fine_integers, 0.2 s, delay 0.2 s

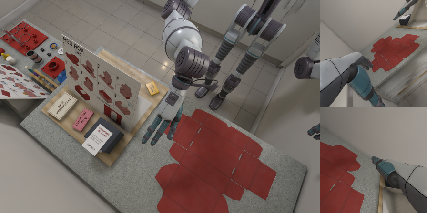R 767 16 996, 9 0 -100, 99 7 9, 35, tips 74 127 92, 37 176 121, 7 190 126. L 410 440 1064, 0 0 -100, -100 0 0, 119, tips 21 13 152, 30 -130 154, 6 -130 154. Base. Camera 925 130 1620, -26 -26 -93, -67 74 -2
76656,1612,99615,20905,22505,924,3550,7390,12717,9166,3731,17643,12110,651,18970,12565,40986,43951,106353,-22212,22210,9,11900,2136,1347,15195,2995,-12955,15362,579,-13005,15450,0,0,0

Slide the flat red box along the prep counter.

82543,5209,91927,18723,22653,2702,3490,7240,12794,9167,3743,17873,11807,638,18945,12580,41001,43974,106359,-22213,22210,-5,11900,2136,1347,15195,2995,-12955,15362,579,-13005,15450,0,1,0
